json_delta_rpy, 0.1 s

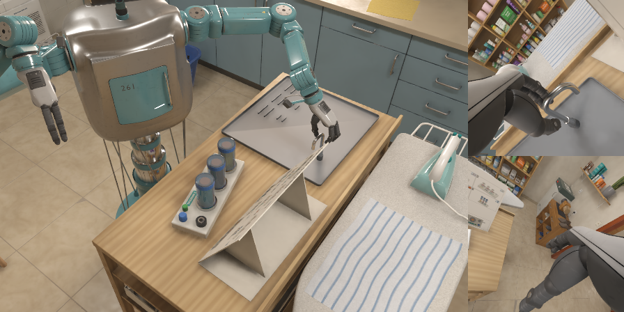R 442 -273 443, 0 0 -100, 100 0 0, 96, tips 15 -12 123, 21 106 124, 4 106 125. L 487 509 119, -3 6 -100, -90 -43 0, 29, tips 15 -25 124, 24 -69 125, 6 -69 125. Base. Camera 1342 -221 1142, -63 29 -72, 43 90 0

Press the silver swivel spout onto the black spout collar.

{"left": {"position": {"x": -0.2, "y": 0.3, "z": -3.0}, "grip": 0.26}}
